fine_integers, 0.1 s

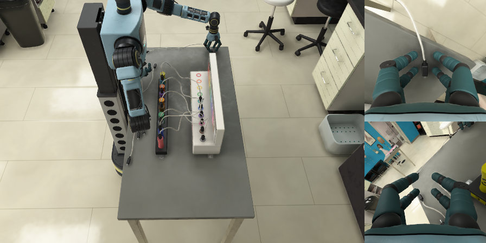R 87 105 134, 30 90 -32, 73 -43 -54, 23, tips 19 -20 131, 19 20 131, -19 20 131, -19 -20 131. L 508 373 16, 1 -4 -100, 91 41 0, 28, tips 19 22 131, 19 -22 131, -19 -22 131, -19 22 131. Base. Camera 289 -1135 1306, 1 58 -82, 100 -1 0
8736,10515,13419,-18838,-6391,-8621,2326,1861,-1959,13097,1857,1987,13114,-1857,2002,13094,-1857,-2021,13077,50795,37263,1571,16941,26046,-415,2804,1861,2244,13096,1857,-2181,13118,-1857,-2249,13107,-1857,2239,13139,0,0,0

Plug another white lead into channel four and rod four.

8745,10535,13419,-18844,-6393,-8617,2332,1870,-1969,13066,1857,2038,13148,-1857,2078,13087,-1857,-1991,13071,50772,37299,1325,16904,26022,-386,2802,1862,2219,13143,1857,-2194,13139,-1857,-2254,13128,-1857,2276,13169,-8,-2,0
